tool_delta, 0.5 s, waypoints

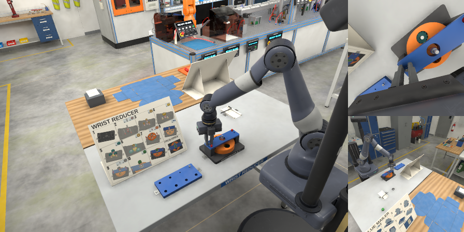R 114 750 862, 0 100 0, 99 0 17, 14. Base. Camera 834, -4 56 83, 100 8 0

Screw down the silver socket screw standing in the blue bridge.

R497494500499500379500 B500500500
